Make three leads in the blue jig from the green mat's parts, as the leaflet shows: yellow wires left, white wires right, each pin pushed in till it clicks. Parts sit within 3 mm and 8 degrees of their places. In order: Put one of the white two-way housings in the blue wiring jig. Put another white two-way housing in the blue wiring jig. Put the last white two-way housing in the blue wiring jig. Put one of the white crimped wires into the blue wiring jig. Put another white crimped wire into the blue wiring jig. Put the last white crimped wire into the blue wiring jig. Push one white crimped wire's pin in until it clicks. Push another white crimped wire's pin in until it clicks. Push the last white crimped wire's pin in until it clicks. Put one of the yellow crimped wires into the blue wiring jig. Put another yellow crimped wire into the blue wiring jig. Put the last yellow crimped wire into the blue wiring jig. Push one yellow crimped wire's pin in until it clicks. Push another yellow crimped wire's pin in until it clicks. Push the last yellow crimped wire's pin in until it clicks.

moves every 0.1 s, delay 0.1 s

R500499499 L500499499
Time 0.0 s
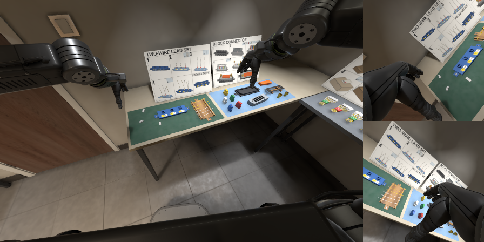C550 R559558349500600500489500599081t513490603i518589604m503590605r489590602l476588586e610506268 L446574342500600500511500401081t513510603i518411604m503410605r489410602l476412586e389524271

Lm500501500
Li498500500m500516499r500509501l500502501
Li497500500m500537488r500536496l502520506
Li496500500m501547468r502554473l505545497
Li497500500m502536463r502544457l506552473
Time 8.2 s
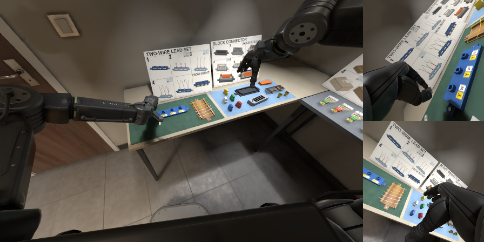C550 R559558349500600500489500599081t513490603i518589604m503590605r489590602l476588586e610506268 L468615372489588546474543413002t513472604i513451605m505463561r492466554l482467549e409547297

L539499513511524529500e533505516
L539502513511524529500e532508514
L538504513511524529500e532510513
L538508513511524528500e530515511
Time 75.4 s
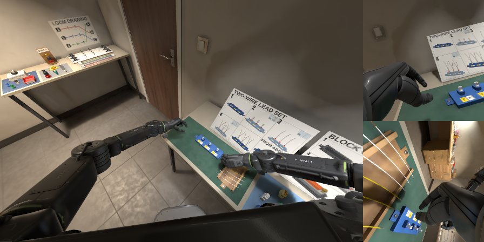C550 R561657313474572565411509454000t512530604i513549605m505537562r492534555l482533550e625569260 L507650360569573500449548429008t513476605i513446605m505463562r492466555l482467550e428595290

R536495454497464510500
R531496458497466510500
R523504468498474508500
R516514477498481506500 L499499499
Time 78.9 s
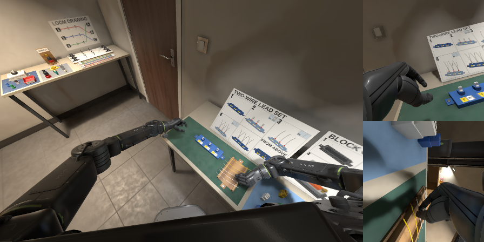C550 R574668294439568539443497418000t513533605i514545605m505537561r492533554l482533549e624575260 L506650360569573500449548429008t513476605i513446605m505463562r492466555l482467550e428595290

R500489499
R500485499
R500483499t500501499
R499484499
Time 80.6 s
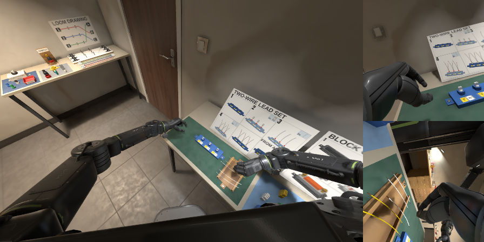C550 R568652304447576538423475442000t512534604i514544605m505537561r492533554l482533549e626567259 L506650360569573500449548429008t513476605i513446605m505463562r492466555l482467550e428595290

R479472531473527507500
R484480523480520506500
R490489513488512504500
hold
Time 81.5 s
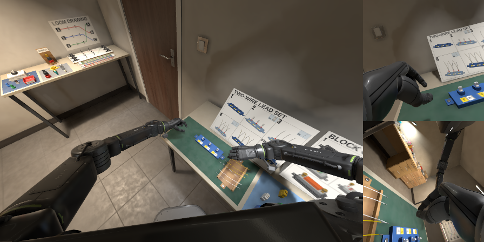C550 R563645312450581531414458471000t512533604i514544605m505537561r492533554l482533549e626567260 L506650360569573500449548429008t513476605i513446605m505463562r492466555l482467550e428595290

R503506486510489499500t500497500i499503500m500500501r500500501l501500501
R505510477517481498500t500496500i499504500
R508513469522476498500l500500501
R510516463525472497500m500500501
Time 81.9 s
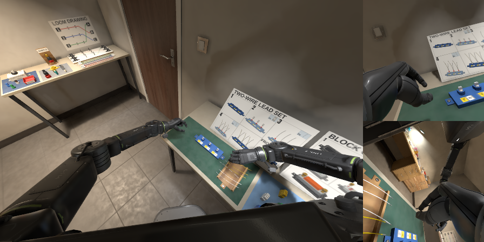C550 R564648307446577534420465452000t512530604i513548605m505537562r492533555l482533550e626567260 L506650360569573500449548429008t513476605i513446605m505463562r492466555l482467550e428595290

R512517460526472496500
R512517459525473494500i500501500
R512518461523476494500
R510522469518482494500
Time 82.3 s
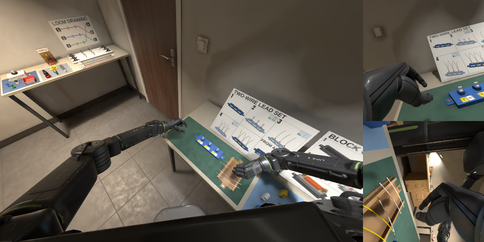C550 R568653295439570538436485424001t512530604i513549605m505537562r492533555l482533550e627566257 L506650360569573500449548429008t513476605i513446605m505463562r492466555l482467550e428595290

R506526479512488496500
R503526489507494497500
R501523495
R500515497
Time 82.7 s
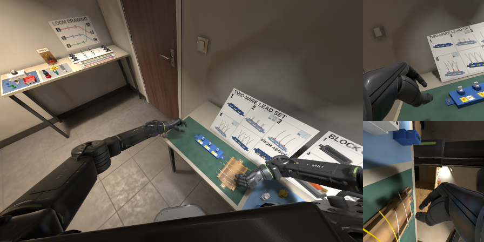C550 R569660291438568539444496417001t512530604i513549605m505537562r492533555l482533550e626568257 L506650360569573500449548429008t513476605i513446605m505463562r492466555l482467550e428595290

hold
hold
R499500499
hold
hold
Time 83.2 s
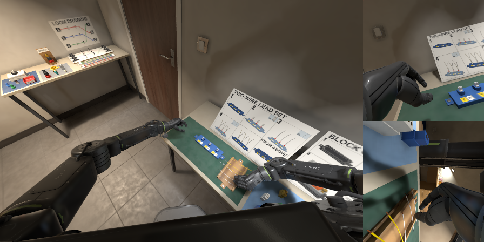C550 R569663290438568539444497417001t512530604i513549605m505537562r492533555l482533550e626570258 L506650360569573500449548429008t513476605i513446605m505463562r492466555l482467550e428595290

R499504500
R499509500
R500512500
R500513499
R500511499
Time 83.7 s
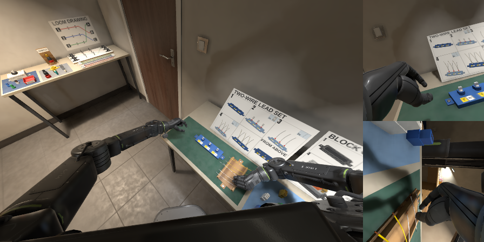C550 R569666290438568539444497417001t512530604i513549605m505537562r492533555l482533550e625572258 L506650360569573500449548429008t513476605i513446605m505463562r492466555l482467550e428595290

R499509499
hold
hold
hold
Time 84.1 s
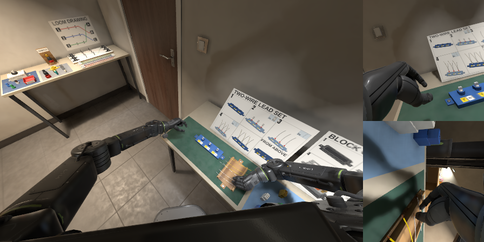C550 R569669290438568539444497417001t512530604i513549605m505537562r492533555l482533550e624575259 L506650360569573500449548429008t513476605i513446605m505463562r492466555l482467550e428595290

hold
Rt500502500i500499500
R499500499t500505500i500497500
hold
Rt500505500i500496500
Rt500504500i500496500
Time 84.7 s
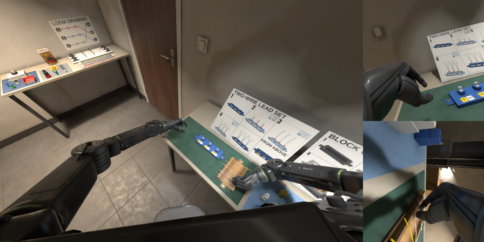C550 R569669290438568539444497417000t512533604i514547605m505537562r492533555l482533550e624575259 L506650360569573500449548429008t513476605i513446605m505463562r492466555l482467550e428595290

Rt500501500i500499500
Rm500500499l501500499
Rr500500499
Rt501503499i501498499
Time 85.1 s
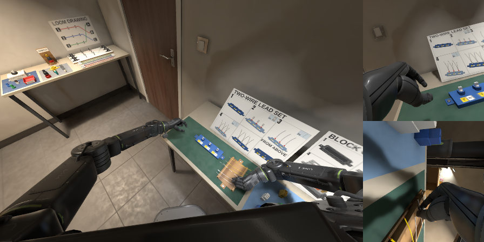C550 R569669290438568539444497417000t512534605i514546606m505537562r492533555l482533550e624575259 L506650360569573500449548429008t513476605i513446605m505463562r492466555l482467550e428595290

Rm500500499
hold
Ri500498500
R500497499
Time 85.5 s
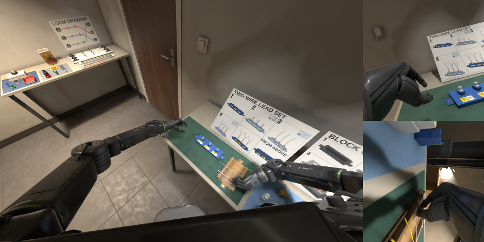C550 R569669290438568539444497417000t513535605i514546605m505537561r492533554l482533549e624575259 L506650360569573500449548429008t513476605i513446605m505463562r492466555l482467550e428595290

R500493499
R499488499
R499485499
R499484499
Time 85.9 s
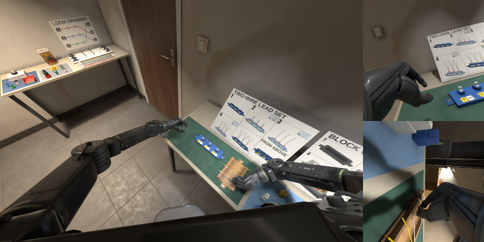C550 R569667290438568539444497417000t513535605i514546606m505537561r492533554l482533549e625573258 L506650360569573500449548429008t513476605i513446605m505463562r492466555l482467550e428595290

R499485499
R499489499
R499493499
hold
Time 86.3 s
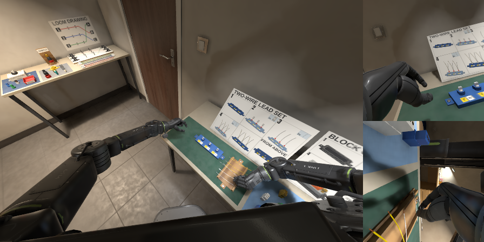C550 R569663290438568539444497417000t513535605i514546606m505537561r492533554l482533549e626570258 L506650360569573500449548429008t513476605i513446605m505463562r492466555l482467550e428595290

hold
hold
R497494504496504500500
R495488509491509500500
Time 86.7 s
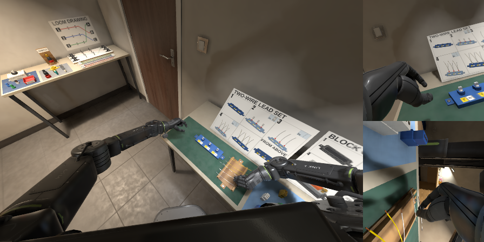C550 R569662291438568539444496418000t513535605i514546606m505537561r492533554l482533549e626570257 L506650360569573500449548429008t513476605i513446605m505463562r492466555l482467550e428595290

R490479517484516500500
R487473523478521500500
R484470528474525501500
R482470530472526501500
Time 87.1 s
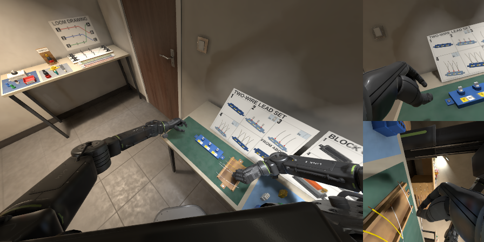C550 R567657296445575537431484429000t513535605i514546606m505537561r492533554l482533549e626568258 L506650360569573500449548429008t513476605i513446605m505463562r492466555l482467550e428595290

R481471530470526502500
R480473530470525502500
R479474531469525503500
R479476531469524503500
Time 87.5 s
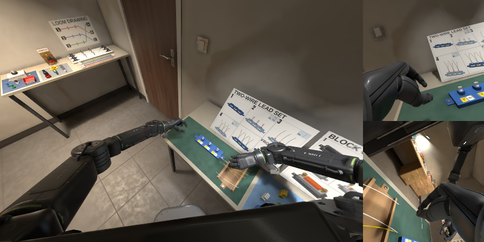C550 R561648306453585523415463463000t513535605i514546606m505537561r492533554l482533549e626567260 L506650360569573500449548429008t513476605i513446605m505463562r492466555l482467550e428595290

R478478532469524504500
R478480532469523504500
R477482533468523504500
R477483533468523504500
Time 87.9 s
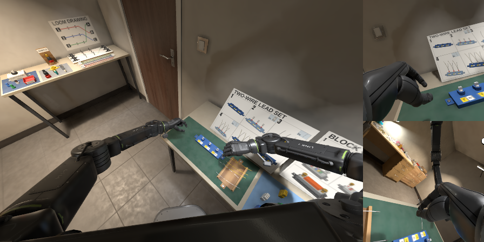C550 R555642315453588508412454495000t513535605i514546606m505537561r492533554l482533549e625569263 L506650360569573500449548429008t513476605i513446605m505463562r492466555l482467550e428595290

R477485534468522504500
R477487536468522504500
R478489537468522504500e486507527
R479492538468522503500
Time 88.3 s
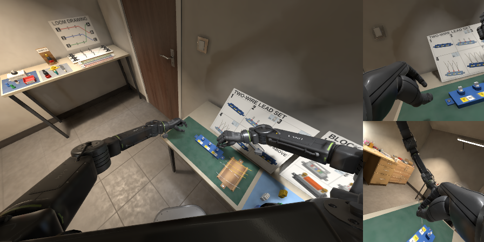C550 R548637326448585486418456536000t513535605i514546606m505537561r492533554l482533549e620573271 L506650360569573500449548429008t513476605i513446605m505463562r492466555l482467550e428595290

R482494539468523502500
R485497540469523501500
R491499539472522499500
R495502537476520498500
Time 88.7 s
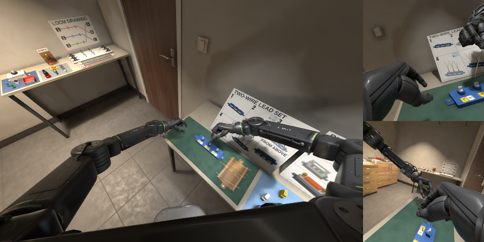C550 R543636337443577473429469564000t513535605i514546606m505537561r492533554l482533549e617574278 L506650360569573500449548429008t513476605i513446605m505463562r492466555l482467550e428595290

R495505532482516498500
R492509527488511498500
R490510521
R489510515497503499500
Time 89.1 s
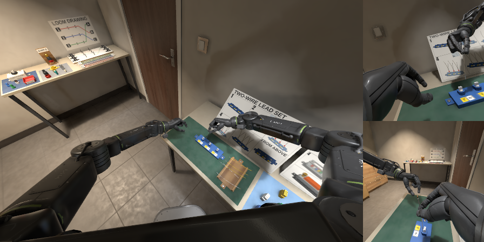C550 R541638347439572468440485579000t513535605i514546606m505537561r492533554l482533549e612574285 L507650360569573500449548429008t513476605i513446605m505463562r492466555l482467550e428595290

R491507509
R495503504500501499500
R497501501
hold
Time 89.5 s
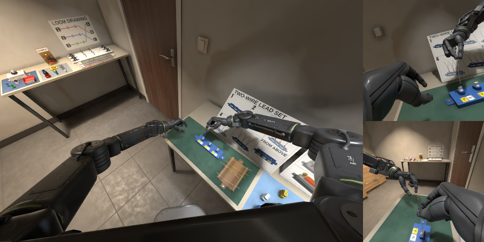C550 R539640350439572468442487580000t513535605i514546606m505537561r492533554l482533549e608576288 L507650360569573500449548429008t513476605i513446605m505463562r492466555l482467550e428595290

hold
R499501499500500501500
R499503499499501502500
R498504499
R498504499499501502500
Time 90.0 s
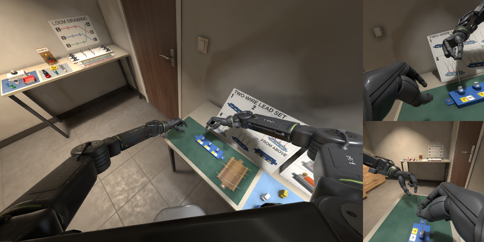C550 R539641350438572468442486580000t513535605i514546606m505537561r492533554l482533549e608577289 L507650360569573500449548429008t513476605i513446605m505463562r492466555l482467550e428595290

hold
hold
hold
hold
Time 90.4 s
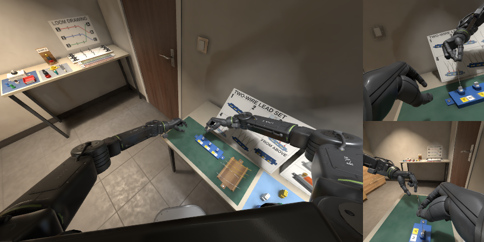C550 R538642350437570467443486581000t513535605i514546606m505537561r492533554l482533549e607578289 L507650360569573500449548429008t513476605i513446605m505463562r492466555l482467550e428595290

hold
hold
R499499498
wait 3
R499500499500499500500
R499501499499498500500
R499502499
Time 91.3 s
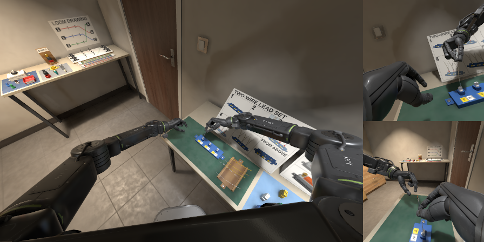C550 R538642350437570467443486581000t513535605i514546606m505537561r492533554l482533549e607578288 L507650360569573500449548429008t513476605i513446605m505463562r492466555l482467550e428595290

R499504499
R499505499
R499505499
R499505498
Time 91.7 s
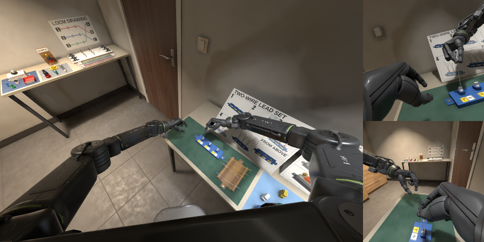C550 R538643350437570466442487580000t513535605i514546606m505537561r492533554l482533549e606579289 L507650360569573500449548429008t513476605i513446605m505463562r492466555l482467550e428595290

R499504498
R499503499501500499500
hold
hold
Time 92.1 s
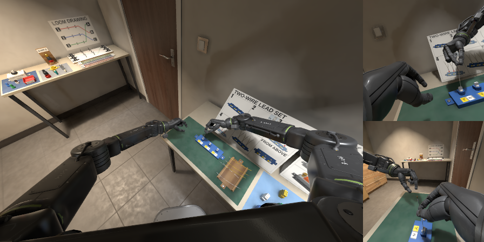C550 R538645350438570466441487580000t513535605i514546606m505537561r492533554l482533549e606580289 L507650360569573500449548429008t513476605i513446605m505463562r492466555l482467550e428595290

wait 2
Rt500501500i500499500
Rt499500500i500499500
Rt500499500i500501500
Rt500498500i500502500
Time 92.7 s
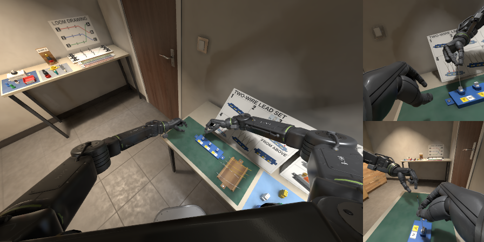C550 R538645350438571466441487580000t512534605i514546606m505537561r492533554l482533549e606580289 L507650360569573500449548429008t513476605i513446605m505463562r492466555l482467550e428595290

Rt501498500i500503500
Rt501497500i500503500
Rt500497500m500500501
Rr500500501l500500501
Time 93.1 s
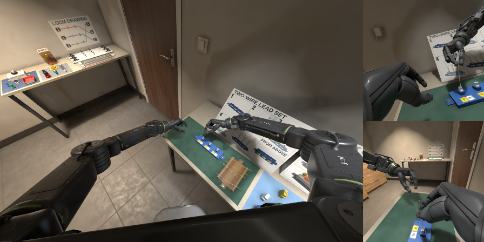C550 R538645350438571466441487580000t513532605i514549606m505537561r492533554l482533549e606580289 L507650360569573500449548429008t513476605i513446605m505463562r492466555l482467550e428595290

hold
hold
hold
hold
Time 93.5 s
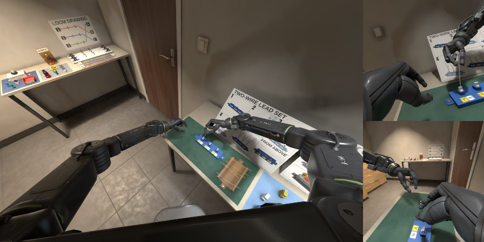C550 R538645350438571466441487580001t513530605i514550606m505537562r492533555l482533550e606580289 L507650360569573500449548429008t513476605i513446605m505463562r492466555l482467550e428595290

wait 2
R504494501
R511486504
R518487499504497499500
R521498485511490497500
R522512470519484495500
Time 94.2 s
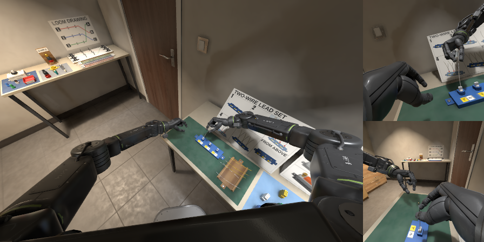C550 R543642350439572467439485578001t513530605i514550606m505537562r492533555l482533550e608578288 L507650360569573500449548429008t513476605i513446605m505463562r492466555l482467550e428595290

R521522459525480494500
R521525454528478494500
R520525452529476494500
R519523452529476495500
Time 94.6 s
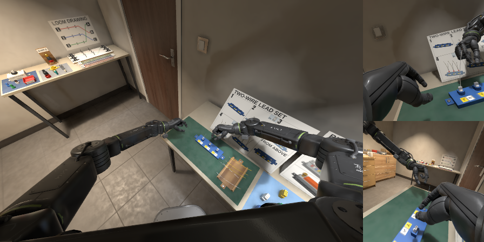C550 R549649340449583475425472560001t513530605i514550606m505537562r492533555l482533550e612579282 L507650360569573500449548429008t513476605i513446605m505463562r492466555l482467550e428595290

R518521453528476495500
R517518454528476496500
R517516455528475496500
R516513456529475497500
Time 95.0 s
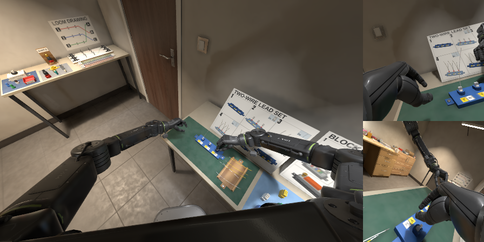C550 R556656324459591492411462524001t513530605i514550606m505537562r492533555l482533550e618579272 L506650360569573500449548429008t513476605i513446605m505463562r492466555l482467550e428595290

R515510457529475497500
R514508458529475498500
R513505459529475498500
R512503460528475499500
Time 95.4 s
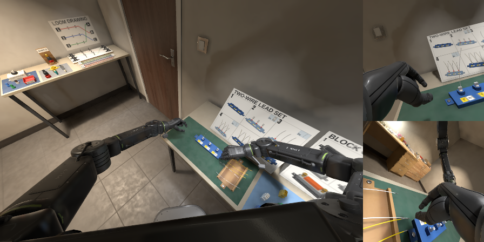C550 R560659314462592509408462492001t513530605i514550606m505537562r492533555l482533550e621577267 L506650360569573500449548429008t513476605i513446605m505463562r492466555l482467550e428595290

R511501461528475500500
R510499462528475501500
R508497463528474501500
R507495463527474502500
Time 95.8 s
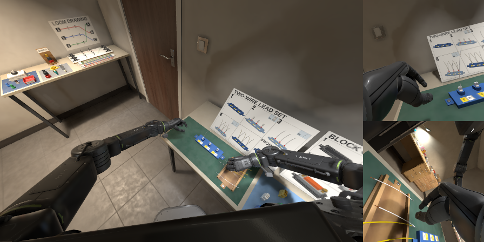C550 R564660301456586527416472454001t513530605i514550606m505537562r492533555l482533550e625572260 L506650360569573500449548429008t513476605i513446605m505463562r492466555l482467550e428595290

R505493464527474502500
R505491466526475503500
R503491468525475504500
R502496473521479504500
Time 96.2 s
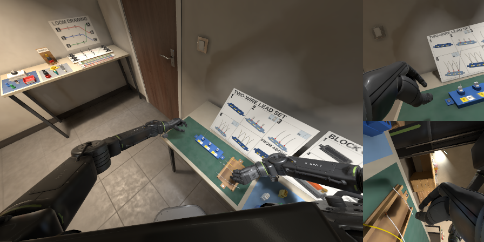C550 R565657291446575537433487427001t513530605i514550606m505537562r492533555l482533550e627566256 L506650360569573500449548429008t513476605i513446605m505463562r492466555l482467550e428595290

R501507481515484503500
R500515489509490502500
R499520494
R499518497
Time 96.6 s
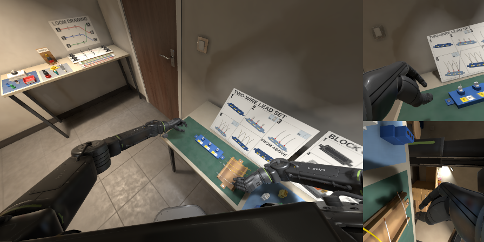C550 R565660286438568539444496417001t513530605i514550606m505537562r492533555l482533550e627568256 L506650360569573500449548429008t513476605i513446605m505463562r492466555l482467550e428595290

hold
hold
hold
hold
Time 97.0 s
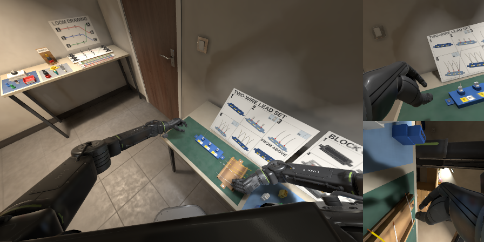C550 R565663286438568538444496417001t513530605i514550606m505537562r492533555l482533550e626570256 L506650360569573500449548429008t513476605i513446605m505463562r492466555l482467550e428595290

hold
R499504499
R499509499500501499500
R499513499
R498514499
R499512499
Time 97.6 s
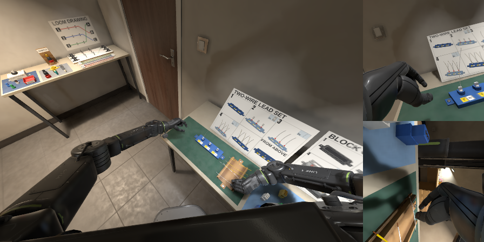C550 R565665286438568539444496417001t513530605i514550606m505537562r492533555l482533550e625572256 L506650360569573500449548429008t513476605i513446605m505463562r492466555l482467550e428595290

R499509499
hold
hold
hold
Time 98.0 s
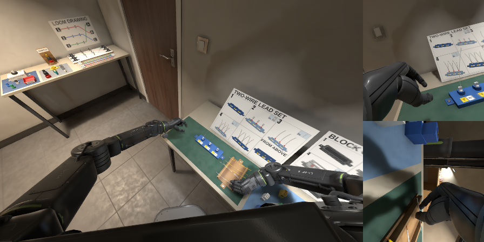C550 R565669286438569539444496417001t513530605i514550606m505537562r492533555l482533550e624575257 L506650360569573500449548429008t513476605i513446605m505463562r492466555l482467550e428595290

R499500499
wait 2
Rt500506500i500493500
hold
Rt500506500i500493499
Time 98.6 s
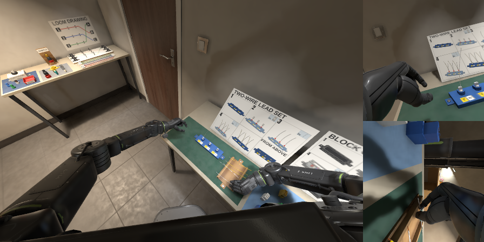C550 R565669286439569539444496417000t512532605i514547606m505537562r492533555l482533550e624575257 L506650360569573500449548429008t513476605i513446605m505463562r492466555l482467550e428595290

Rt500503499i500497499
Rt500503499i500497499r500500499l500500499
Rm500500499
hold
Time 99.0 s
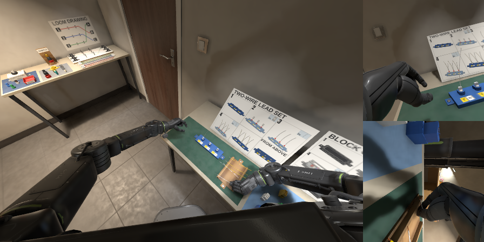C550 R565669286439569539444496417000t512535605i514543605m505537562r492533555l482533549e624575257 L506650360569573500449548429008t513476605i513446605m505463562r492466555l482467550e428595290

hold
R500496499
R499493499
R499488499
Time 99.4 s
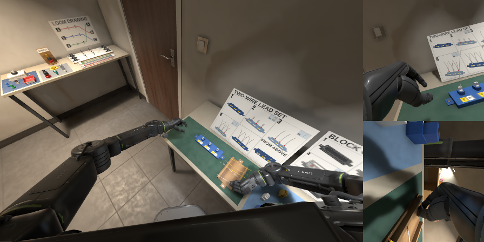C550 R565668286439569539444496417000t512535605i514544605m505537561r492533555l482533549e625575257 L506650360569573500449548429008t513476605i513446605m505463562r492466555l482467550e428595290

R499485499r500501499
R500484499
R499485499
R499489499
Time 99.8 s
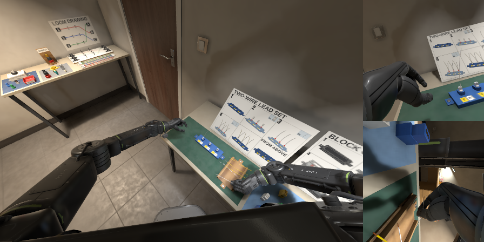C550 R565664286439569539444497417000t512535605i514543605m505537561r492534554l482533549e625572256 L506650360569573500449548429008t513476605i513446605m505463562r492466555l482467550e428595290

hold
hold
hold
hold
